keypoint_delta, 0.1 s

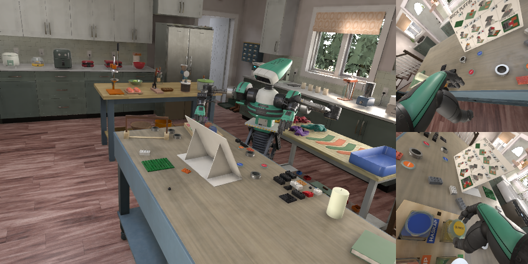R 78 669 1991, -1 100 0, -4 0 -100, 44, tips 15 18 124, 24 77 125, 6 75 125, -10 43 56, -22 42 51. L 595 576 1716, 0 100 1, 54 -1 84, 65, tips 15 -7 124, 24 -86 126, 6 -87 125, -10 -41 66, -21 -39 60. Base. Camera 770, 3 34 94, 100 -8 0

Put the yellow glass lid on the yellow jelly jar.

R500500500500500505500500495t500499500i500501500m500501500r499500500l501500501 L500500500502500504497500496t500500499i500500500m500500500l500500499 B500500500
